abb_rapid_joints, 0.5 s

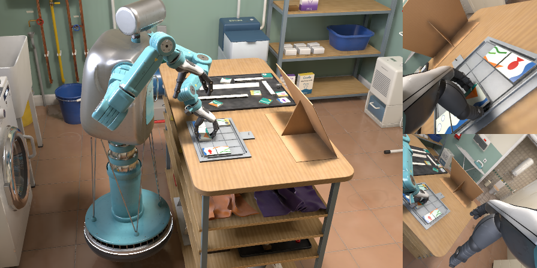R joints -2 92 65 113 110 -100 9, 361 -400 362, 0 0 -100, 92 38 0, 96, tips 15 -12 123, 21 106 124, 4 106 125. L joints 85 -13 -94 92 48 -105 116, 401 -126 29, -11 -3 -99, -96 -25 11, 50, tips 16 -13 124, 24 -78 126, 7 -78 125. Torso joints 240. Base. Camera 456 -1813 1050, -4 86 -52, 100 5 2
T_ROB_R: MoveAbsJ [-2.2,91.5,64.9,112.7,110.0,-99.5,9.2], vmax, fine, tool0;
T_ROB_R: g_MoveTo 96.0;
T_ROB_R: Set_thumb [15.0,-12.0,123.1];
T_ROB_R: Set_index [21.2,105.6,124.2];
T_ROB_R: Set_middle [4.1,106.3,125.3];
T_ROB_L: MoveAbsJ [85.5,-13.1,-93.8,91.6,47.9,-104.7,116.1], vmax, fine, tool0;
T_ROB_L: g_MoveTo 50.1;
T_ROB_L: Set_thumb [15.9,-13.1,124.4];
T_ROB_L: Set_index [23.9,-78.2,125.6];
T_ROB_L: Set_middle [6.6,-78.1,125.0];
Set_torso [240.2];
Set_base [0.0,0.0,0.0];

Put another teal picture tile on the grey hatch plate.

T_ROB_L: MoveAbsJ [85.2,-13.1,-94.1,91.4,47.6,-104.5,116.2], vmax, fine, tool0;
T_ROB_L: g_MoveTo 51.3;
T_ROB_L: Set_thumb [15.9,-11.9,124.4];
T_ROB_L: Set_index [24.0,-79.4,125.7];
T_ROB_L: Set_middle [6.6,-79.3,125.2];
